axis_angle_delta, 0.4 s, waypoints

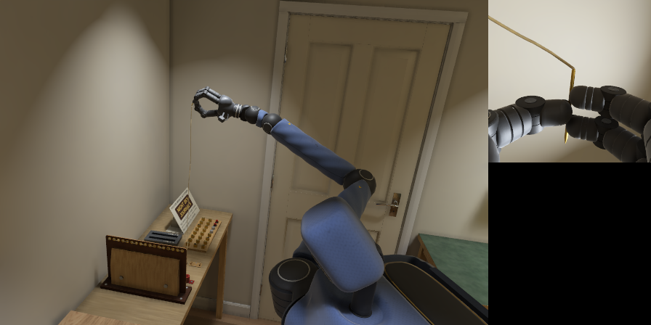R 244 -1078 791, 92 -37 15, 4 44 90, 0, tips 0 -9 158, 15 9 160, -15 8 160. Base. Camera 442 475 1073, -26 -91 -33, -97 25 7

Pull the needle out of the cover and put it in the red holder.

position: 11.2 3.3 -12.2; rotation: 1.00 -0.09 -0.03 19.7; thumb: 0.0 0.2 -0.2; index: 0.0 -0.3 -0.2; middle: 0.0 -0.2 -0.1
base: 0.0 0.0 0.0
